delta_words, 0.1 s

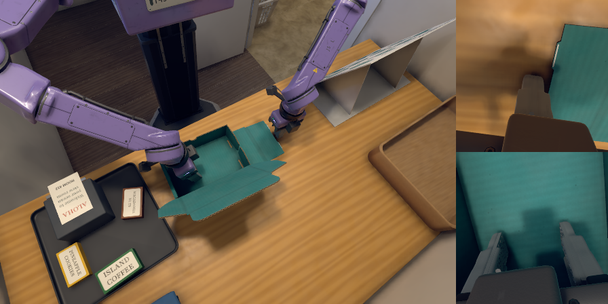R -62 695 268, 24 96 12, 46 0 -89, 60. L 220 701 404, 0 100 0, -91 0 -42, 0. Base. Camera 713, 6 90 42, 100 -7 0

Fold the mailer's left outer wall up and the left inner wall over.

R down 11 tipaway 0 L left 6 down 2 near 5 open 1
